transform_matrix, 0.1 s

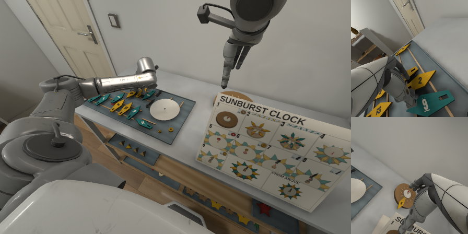R 531 54 1181, 0 0 -100, 100 0 0, 104, tips 9 -10 133, 25 112 135, 7 113 135, -11 113 131. L 609 528 881, 0 0 -100, -2 -100 0, 17, tips 16 -28 122, 18 -74 123, 7 -47 80, -11 -43 72. Base. Head 26 49. Camera 126 36 1401, 59 29 -76, 44 -90 0
right matrix: 0.000 1.000 -0.002 0.531 1.000 0.000 -0.002 0.054 -0.002 -0.002 -1.000 1.181; gripper: 0.104; thumb: 0.009 -0.010 0.133; index: 0.025 0.112 0.135; middle: 0.007 0.113 0.135; ring: -0.011 0.113 0.131
left matrix: 1.000 -0.016 0.000 0.609 -0.016 -1.000 -0.001 0.528 0.000 0.001 -1.000 0.881; gripper: 0.017; thumb: 0.016 -0.028 0.122; index: 0.018 -0.074 0.123; middle: 0.007 -0.047 0.080; ring: -0.011 -0.043 0.072
base: 0.000 0.000 0.000
head: 0.454 0.857

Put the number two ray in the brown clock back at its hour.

right matrix: 0.000 1.000 -0.002 0.531 1.000 0.000 -0.001 0.055 -0.001 -0.002 -1.000 1.181
left matrix: 1.000 -0.016 0.000 0.609 -0.016 -1.000 0.000 0.529 0.000 0.000 -1.000 0.867; thumb: 0.016 -0.027 0.122; index: 0.017 -0.074 0.124
